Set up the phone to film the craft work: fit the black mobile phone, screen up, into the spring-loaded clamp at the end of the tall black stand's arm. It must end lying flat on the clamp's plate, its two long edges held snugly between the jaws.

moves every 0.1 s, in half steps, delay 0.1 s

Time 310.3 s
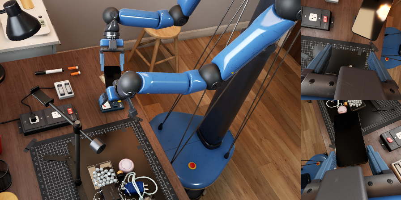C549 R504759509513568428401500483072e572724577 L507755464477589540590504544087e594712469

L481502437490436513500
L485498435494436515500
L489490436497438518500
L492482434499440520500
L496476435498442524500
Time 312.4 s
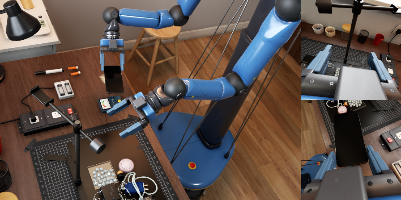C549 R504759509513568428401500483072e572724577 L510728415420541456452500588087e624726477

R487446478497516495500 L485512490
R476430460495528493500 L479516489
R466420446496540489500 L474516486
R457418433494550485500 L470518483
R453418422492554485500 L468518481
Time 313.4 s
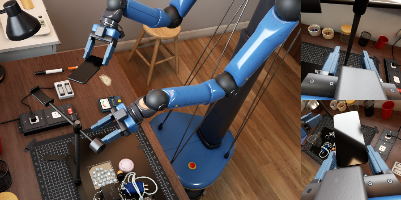C549 R486720478475564427414520547072e561717561 L495736407420541456452500588050e612722471

R465428412497520495500 L472498484
R460442417496516497500 L472498484
R457460421496512497500 L472500484
R451478424498508498500 L472500486
R446490429500506500500 L472498486
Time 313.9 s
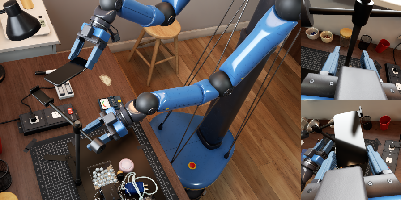C549 R475703454465564432425525562072e549701542 L487736402420541456452500588050e604717466

R447494435498504500500 L475498488
R452498444498504500500 L479498489
R462500458 L483498491
R474500470 L489498494
R484498484 L492498497
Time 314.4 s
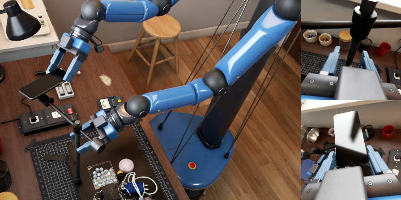C549 R461702437463564433428526565072e540681530 L480736398420541456452500588050e597712463

R491498493 L496498497
hold
hold
hold
hold
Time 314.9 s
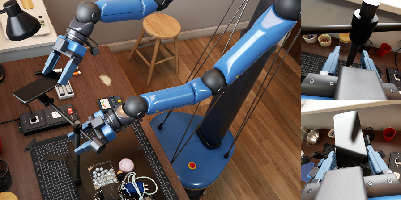C549 R459702434463564433428526565072e538675528 L479736398420541456452500588050e596711462

hold
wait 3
R502508500 L500498502500500500460
R504518501500500502500 L499498504500500500460
R504528501 L500498502500500500460
R504530503
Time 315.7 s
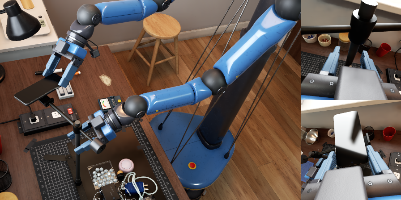C549 R459705434463564433428526565072e538676528 L479736398420541456452500588050e596711462

R504526503 L502498500
R502518502 L502498500500500500465
R500514502
R500510502
R497506504
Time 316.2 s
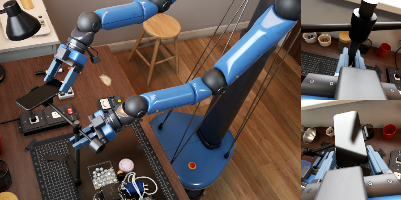C549 R460711435463564433428526565072e539678529 L479736398420541456452500588015e596711462

R493504505 L498498500500500500500
R489500508
R486498510
R484498516500500502500
R483496518
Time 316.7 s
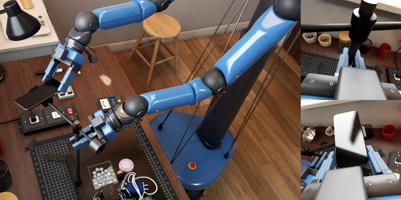C549 R458712436464564432427526564072e538678530 L479736398420541456452500588015e596711462

R484496516
R486496512
hold
hold
hold
R491498507503504507500
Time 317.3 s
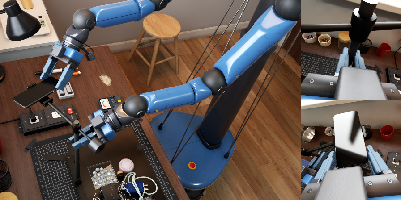C549 R456712438464564432427526563072e536677531 L479736398420541456452500588015e596711462

R489500508507504509500
R491502507510502514500
R493504505511502518500
R495506505513504518500
R495506503514504516500
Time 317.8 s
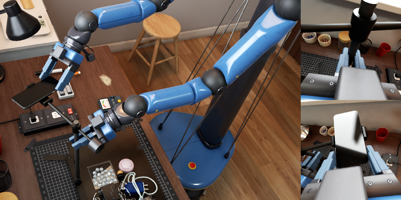C549 R455713438458565437425515564072e538678530 L478736398420542456452500588015e596711462

R498508502512502514500
R500508500510502512500
R502508498507504507500
R505506497
R505506497
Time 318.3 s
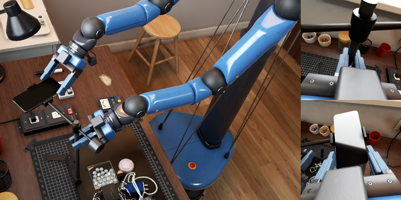C549 R456715437451566443425500566072e541679528 L479736398420541456452500588015e596711462

R504508499504502499500
hold
L498498498500500500500
hold
hold
R500500500500500500500
